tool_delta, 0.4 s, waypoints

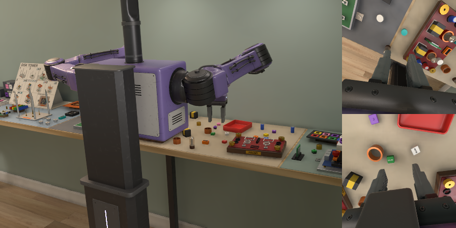R 184 521 1677, 0 100 0, 94 0 -35, 50. L -204 417 1759, 0 100 0, 97 0 -23, 32. Base. Camera 600, -1 28 96, 100 5 0

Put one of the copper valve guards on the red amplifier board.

R528449519500500432500 L500500500 B500500500
